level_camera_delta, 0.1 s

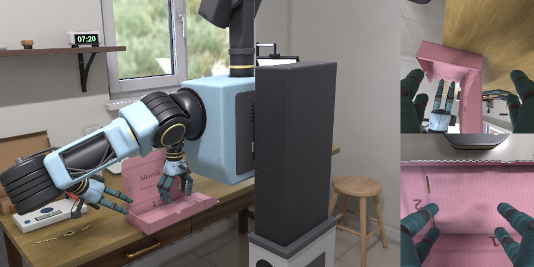R -102 524 1193, 0 100 0, -73 0 -69, 74, tips 19 -44 131, 19 46 131, -19 46 131, -19 -47 131. L -293 483 1045, 45 68 57, -84 11 53, 110, tips 18 63 132, 19 -63 132, -19 -63 132, -19 63 132. Base. Camera 584, -1 25 97, 100 3 0

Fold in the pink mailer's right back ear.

R508486505500500500479t500512500i500488500m500488500r500511500 L506494485488481500502t501503499i500497500m500497500r500503500 B500500500
